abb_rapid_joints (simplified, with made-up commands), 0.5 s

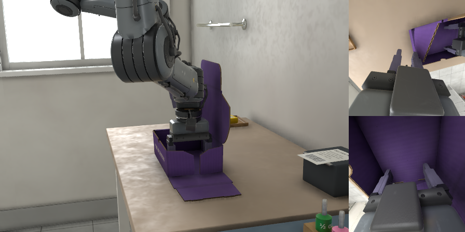R joints -2 5 -32 81 -16 -77 -14, 340 -68 815, 0 0 -100, 87 -48 0, 84. L joints 47 31 -73 87 -65 -29 75, 457 104 946, 9 -21 -97, -81 -59 6, 30. Torso joints 631. Base. Camera -390 -854 1182, 64 74 -21, 75 -66 -3
T_ROB_R: MoveAbsJ [-1.8,5.2,-31.7,81.5,-15.6,-76.7,-13.9], v10, fine, tool0;
T_ROB_R: g_MoveTo 84.5;
T_ROB_L: MoveAbsJ [47.2,31.4,-73.1,86.9,-65.0,-29.3,75.4], v10, fine, tool0;
T_ROB_L: g_MoveTo 29.6;
Set_torso [631.1];
Set_base [0.0,0.0,0.0];

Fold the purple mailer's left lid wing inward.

T_ROB_R: MoveAbsJ [-1.2,5.5,-32.9,79.4,-15.2,-74.5,-14.1], v20, fine, tool0;
T_ROB_R: g_MoveTo 83.6;
T_ROB_L: MoveAbsJ [40.9,32.0,-68.3,93.3,-67.7,-35.4,101.7], v80, fine, tool0;
T_ROB_L: g_MoveTo 29.9;
Set_torso [630.0];
Set_base [0.1,0.0,0.0];
